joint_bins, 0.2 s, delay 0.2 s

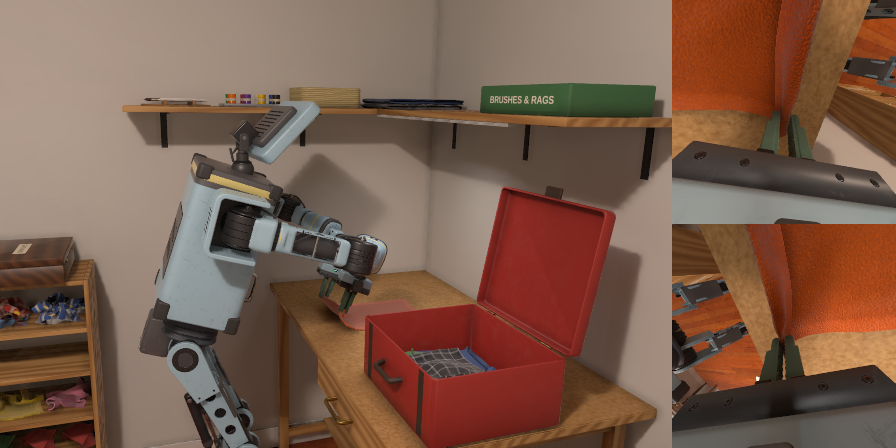R joints 93 9 -96 79 -83 87 -20, 406 -4 78, -38 -2 -93, 93 -1 -38, 6. L joints 93 42 -100 98 94 -84 -35, 394 217 55, -37 -1 -93, -93 1 37, 12. Torso joints 468. Base. Camera -142 -1789 767, 27 94 -21, 96 -27 2

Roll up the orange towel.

127 130 127 139 126 126 137 14 127 133 128 139 125 129 135 24 128 138 127 128
